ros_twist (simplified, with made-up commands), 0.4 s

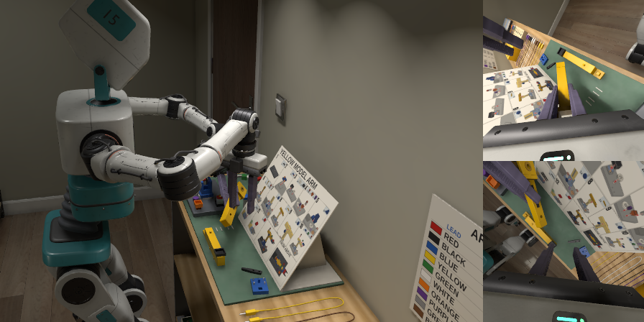R 423 -297 1006, 0 0 -100, 65 -76 0, 50. L 441 -135 922, 1 -71 -70, -63 54 -55, 24. Base. Camera 39 -1506 1706, 27 87 -40, 96 -29 3

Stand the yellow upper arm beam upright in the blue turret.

right_twist: {linear: {x: 0.000, y: 0.000, z: 0.000}, angular: {x: 0.00, y: 0.00, z: 0.00}}
right_gripper: {position: 0.050}
left_twist: {linear: {x: -0.014, y: 0.122, z: 0.063}, angular: {x: 0.07, y: -0.79, z: -0.82}}
left_gripper: {position: 0.012}
cmd_vel: {linear: {x: 0.000, y: 0.000}, angular: {z: 0.000}}
